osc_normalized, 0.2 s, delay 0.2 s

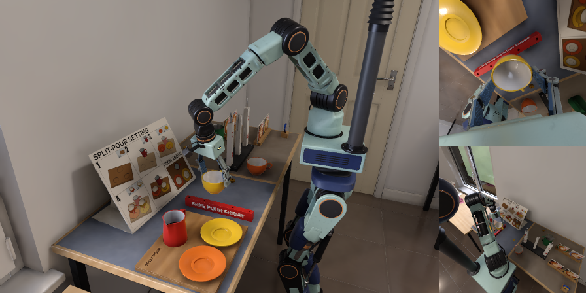R 381 314 141, -8 -27 -96, 95 -32 1, 92. Base. Camera 46 1274 734, 29 -86 -42, -95 -32 1

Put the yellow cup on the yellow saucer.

[0.000, 0.000, 0.000, 0.000, 0.000, 0.000, -0.01, -0.090, 0.184, 0.000]
